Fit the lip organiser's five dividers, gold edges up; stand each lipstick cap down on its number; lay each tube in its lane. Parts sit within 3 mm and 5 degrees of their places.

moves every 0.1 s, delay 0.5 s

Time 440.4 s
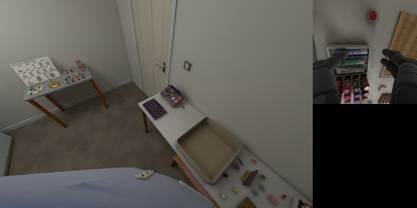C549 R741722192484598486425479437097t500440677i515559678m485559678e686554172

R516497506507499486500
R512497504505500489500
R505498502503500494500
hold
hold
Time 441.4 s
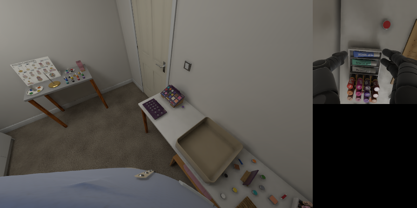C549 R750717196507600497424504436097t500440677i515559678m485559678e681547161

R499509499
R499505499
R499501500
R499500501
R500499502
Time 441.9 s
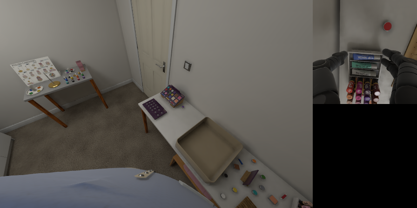C549 R752720195507600497424504436097t500440677i515559678m485559678e682548163

R500499502
R499499502
R499499502
R499499503
hold
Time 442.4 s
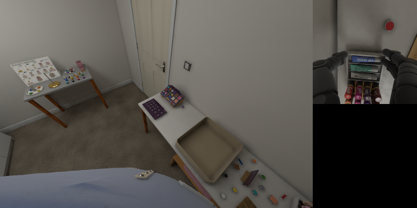C549 R752724195507600497424504436097t500440677i515559678m485559678e683550165

R498499501
R498498500
R498496500
R498494499
R497490498
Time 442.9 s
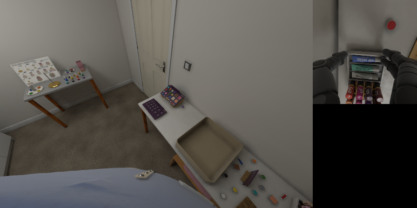C549 R752724196507600497424504436097t500440677i515559678m485559678e684551166

R496486498
R496484498
R496486500
R498490500
R498495500
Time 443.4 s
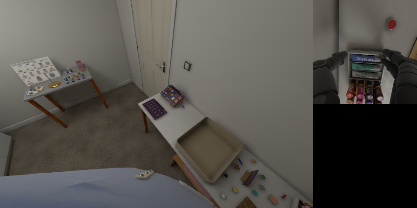C549 R752723196507600497424504436097t500440677i515559678m485559678e683550165

hold
hold
hold
R494490505500500499500e499502497
R488483512499500497500e497499493
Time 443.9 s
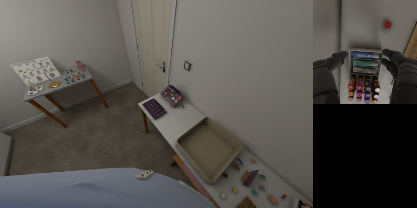C549 R751717196508600497424504436097t500440677i515559678m485559678e682547161

R478478525498500495500e496495492
R470478536497500494500e498496496
R465483542497500493500e500501500
R465487545497499493500e503505506
R469492540497499494500
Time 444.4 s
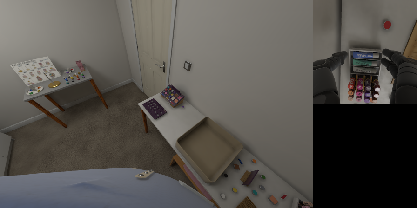C549 R750716197508600497424504435097t500440677i515559678m485559678e681546160

R474495532497500495500
R483498520498500497500
R490501511499500498500
R495504504
R497505501
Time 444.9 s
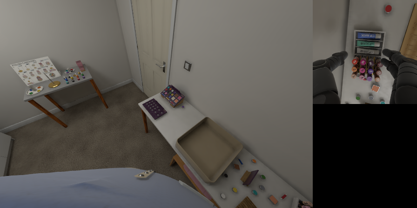C549 R737707215519598493425510435097t500440677i515559678m485559678e679544156

hold
R499500499
hold
hold
hold
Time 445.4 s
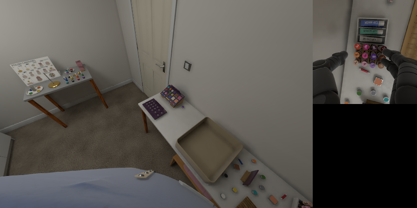C549 R729707225525596490426512434097t500440677i515559678m485559678e681546160

R499501499
R499504499
R498504500
R498501500
hold
R499500500
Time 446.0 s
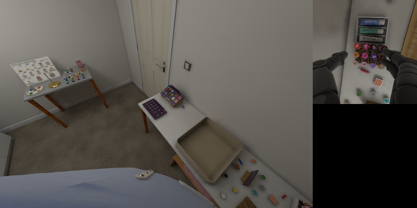C549 R729708225525596490426512434097t500440677i515559678m485559678e682547161

hold
hold
R498500501m500501501
hold
R497500502
R496500502
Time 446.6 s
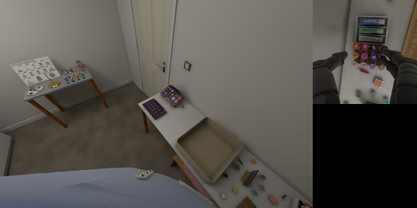C549 R730710225524596489426512434096t500440677i515559678m485559678e682547162

R496500503
R497500502
R497500502
R497500502
Rm500501500
hold
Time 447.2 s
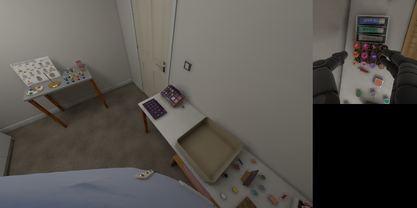C549 R729710225524596489426511434096t500440677i515559678m485559678e683547162

R498498500
R498496500
R499495499
R499494499
R499493499m500499500
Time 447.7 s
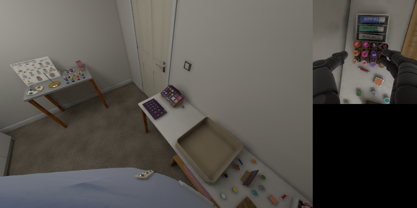C549 R728710226524596489426511434097t500440677i515559678m485559678e683548163

R500492498
R503493493501500502500
R508495486502500504500
R517497474503501507500
R522500466504501509500e496497491
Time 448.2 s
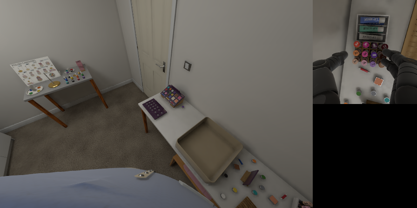C549 R728709226525596490426512434097t500440677i515559678m485560678e682547162

R522504465505501509500e497501493
R517508472504500508500
R510511483503500505500
R504511493
R500510498
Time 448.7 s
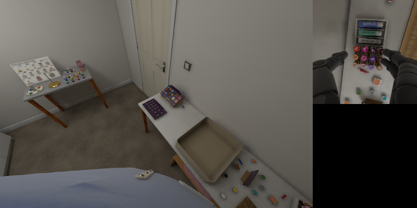C549 R732707220519598492425509435097t500440677i515559678m485559678e681545158

R499509499
hold
R498501499
hold
hold
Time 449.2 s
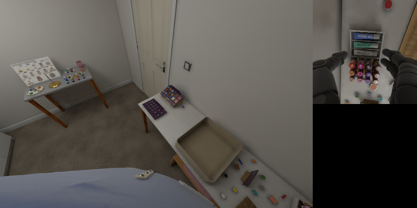C549 R739712209508600498423504436097t500440677i515559678m485559678e680545157

hold
hold
hold
R499491499
R498484501
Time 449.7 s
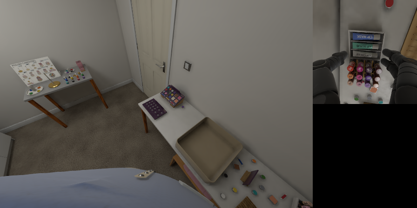C549 R739715209508600498423505436097t500440677i515559678m485559678e681546159

R492479509498500497500
R485479520497500494500
R478484529496499491500
R476491533495499490500
R479497530496499492500
R486501520497500494500
R493504509498500497500
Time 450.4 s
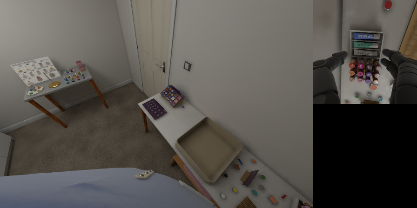C549 R739710210510599497424505436097t500440677i515559678m485559678e679544156

R496505503
R499503499
hold
hold
hold
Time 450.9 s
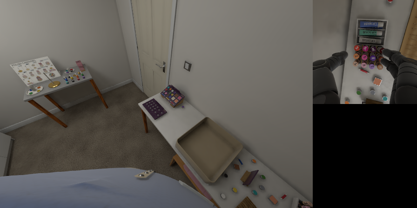C549 R730707224524597490426512434097t500440677i515559678m485559678e681546159

hold
R498501499
R498504499
R499504499
R499502500
hold
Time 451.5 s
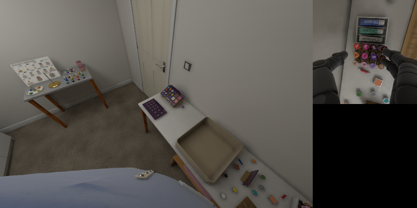C549 R729709225524596489426512434097t500440677i515559678m485559678e682547161

hold
hold
R498500500
R497500501
R496500502
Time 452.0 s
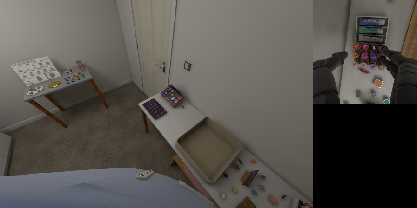C549 R729710225524596489426511434097t500440677i515559678m485559678e683547162

R496499503
R496499503
R496499503m500501500
R496499502
R497499502
hold
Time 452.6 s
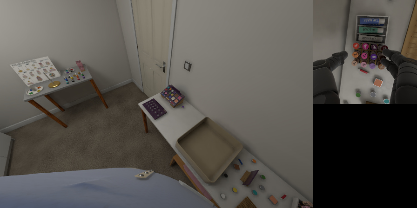C549 R729710225524597489426511434096t500440677i515559678m485559678e683548163

R498498500m500500501
R498497499
R499496499
R499495499
R499494499m500500499
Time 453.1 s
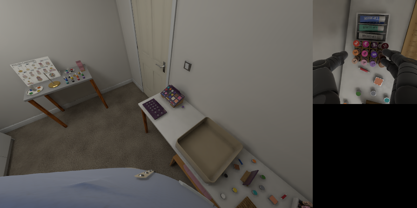C549 R728710227524596489426511434097t500440677i515559678m485559678e683548163

R499493499
R500492498
R504493493501500501500
R508495486502500503500e496499490
R517497473503501507500
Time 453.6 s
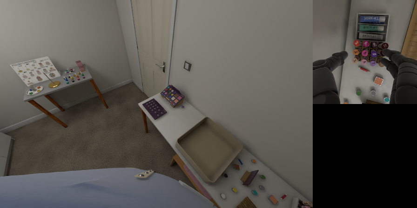C549 R728710227524596489426511434097t500440677i515559678m485559679e683547163

R523500465505501510500
R524504464505501510500
R518507472504500507500
R511510483503500504500
R504511491501500502500
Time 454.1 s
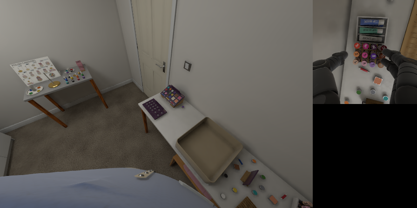C549 R730707224523597490426511434097t500440677i515559678m485559678e681546159

R500511497
R499509499
R499505499
hold
R498499499
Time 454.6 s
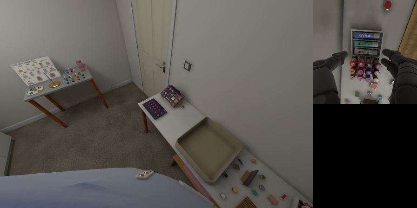C549 R739711210508600497424505436097t500440677i515559678m485559678e679544157

hold
hold
hold
hold
R499498500
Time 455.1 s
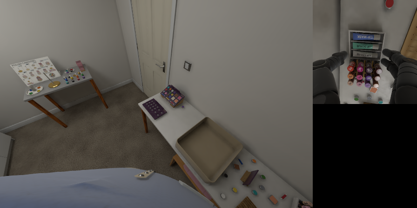C549 R740715209508600497424504436097t500440677i515559678m485559678e681546159

hold
R499498500
hold
R499498500
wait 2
R498490501
R497481503500500498500
R492478510498500494500
R487481518496499490500
R486487520494499489500
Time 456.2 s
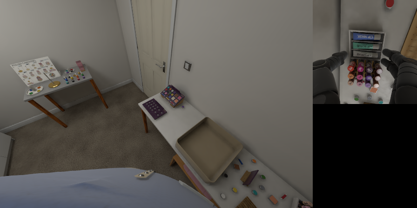C549 R740715209508600497424504436097t500440677i515559678m485559678e681546159

R489493518495499491500
R493499511497500494500
R497502505
R498503500499500499500
R498503499
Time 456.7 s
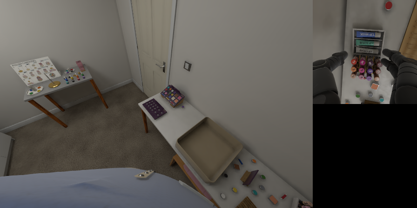C549 R738708213515599495425508435097t500440677i515559678m485559678e679543156

R498501500
hold
hold
hold
hold
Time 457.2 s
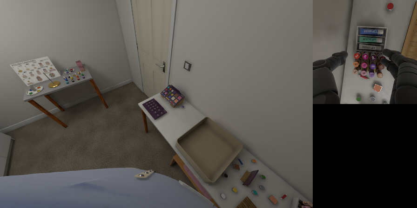C549 R735708218525596489426512434097t500440677i515559678m485559678e681545158

R499502499
R499504499
R498504500
R498502500
hold
Rm500500501
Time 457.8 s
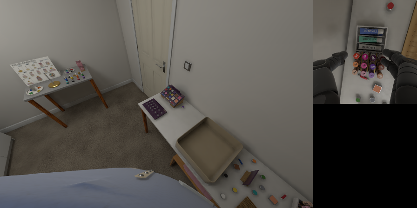C549 R735708218525596489426512434097t500440677i515559678m485559678e681545159

hold
hold
R499500499
R498500498m500501501
hold
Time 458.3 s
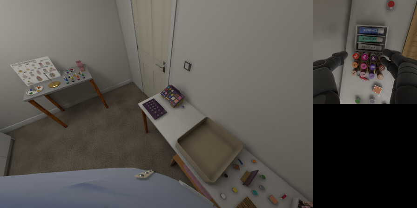C549 R735710218524596489426511434096t500440677i515559678m485559677e682546160

R497500497
R497500497m500502500
R497500497m500503500
R497500498
R497500498m500504500e500504499
R497500498m500505500
hold
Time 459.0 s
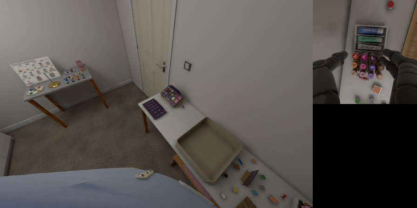C549 R735710218524596489426511434096t500440677i515559678m485557678e682546160

R498498499m500504501
R499497499
R499496499
R499495500
R499493500m500498499
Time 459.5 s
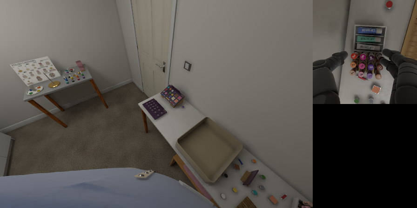C549 R734710217524596489426511434096t500440677i515559678m485558678e681546159

R500491499501500500500m500497499
R502492495502500502500
R506495490503501505500
R510500484504501509500
R513505481505501511500
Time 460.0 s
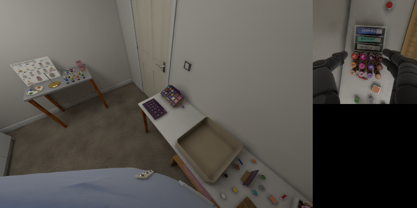C549 R734709217525596489426511434098t500440677i515559678m485562679e680545158

R511510484505500509500
R507513489503500506500
R502513495
R499511498
R498506500
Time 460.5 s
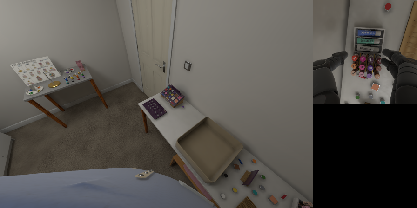C549 R737707214518598493425509435097t500440677i515559678m485559678e679544156

R498502499500500500500
R499499499
hold
hold
hold
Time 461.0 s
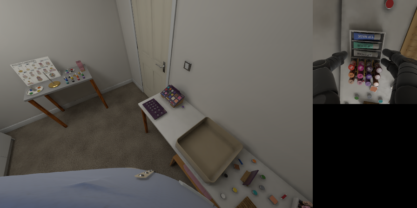C549 R740714209508600497424504435097t500440677i515559678m485559678e681546159

hold
R498489500
R496481503500500498500
R492478510498500494500
R487481518496499490500
R486486520494499489500
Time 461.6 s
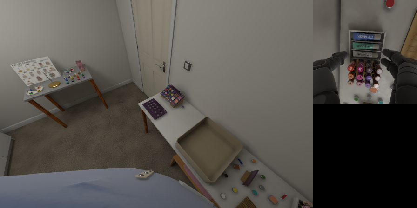C549 R740715209508600497424504435097t500440677i515559678m485559678e681546160

R488493518495499491500
R492499511497500494500
R497502505
R498503500
R498503499
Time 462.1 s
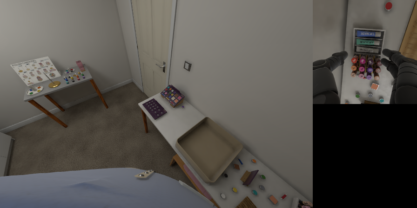C549 R737707214518598494425509434097t500440677i515559678m485559678e679543156

R498502499
hold
hold
R499498500
hold
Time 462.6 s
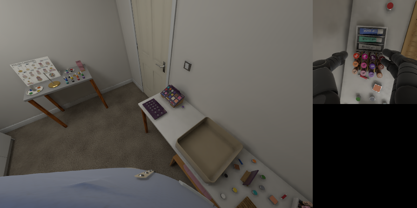C549 R735708218525596490426512434097t500440677i515559678m485559678e680544158

hold
R499501500
R499504500
R498504499
R498502499
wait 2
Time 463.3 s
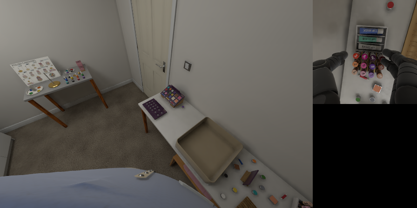C549 R735708218525596490426512434097t500440677i515559678m485559678e681545159

R499500499500500499500m500501501
hold
hold
hold
R498500498e501505500
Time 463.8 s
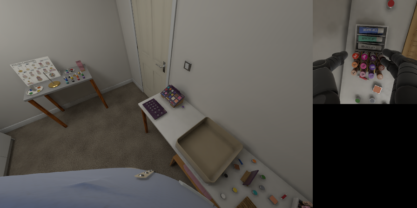C549 R735710218524597490426511434096t500440677i515559678m485558677e682545160

R497500497
R496500497m500502501
R496500496
R496500497
R496500497m500504500
R496500497m500506500
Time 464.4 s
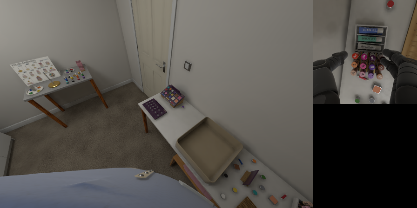C549 R735710218524597489426511434096t500440677i515559678m485558678e681546160

hold
hold
R498499499m500503500
R499497499
R499496499
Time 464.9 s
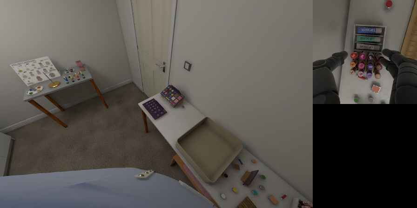C549 R733710217524596489426511434096t500440677i515559678m485557678e681545158

R499495499m500499500
R499493500m500498500
R500491500500500500500m500497500
R503492496501500502500m500498500
R507495491503500505500
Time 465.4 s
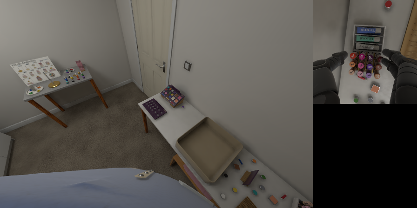C549 R733710217524596490426512434098t500440677i515559678m485562678e680545158

R512500485505501509500
R514505482505501511500
R512510484504501509500
R508513490503500506500
R502513495502500503500
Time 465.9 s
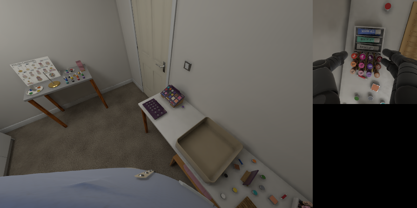C549 R734707215523597490426511434097t500440677i515559678m485560678e680544156

R499511498
R498506500
hold
R499499499
hold
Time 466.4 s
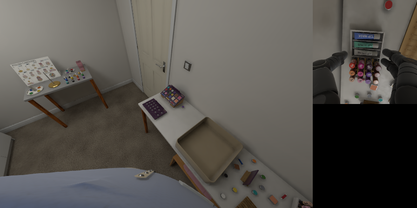C549 R740712209508600497424504435097t500440677i515559678m485560678e680544158

hold
hold
hold
R498491500t500493500i500507500m500506500
R498484499
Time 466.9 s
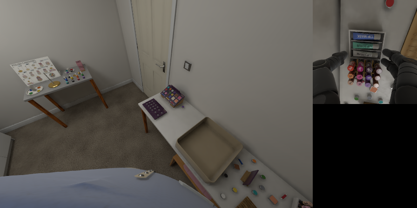C549 R740715209508600498424504436097t500440677i515559678m485560678e681546159

R497474499e495497489
R494468500
R485465500
R475465500
R468465501
R466467501
R471474501
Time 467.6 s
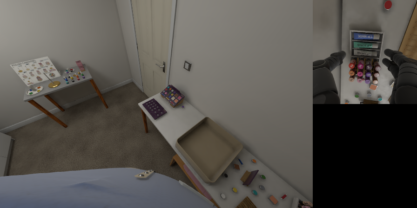C549 R739710209508600498424505436108t500434677i515565678m485565678e679544155

R479482501e493496490
R489491500e497503495
R496496500e501503501
hold
hold
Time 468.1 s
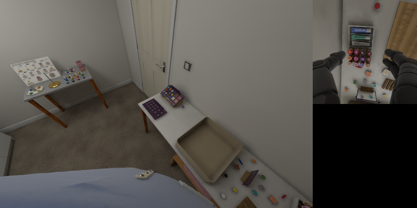C549 R728692210509600498424505435110t500433677i515565678m485565678e671535143

hold
hold
hold
hold
hold
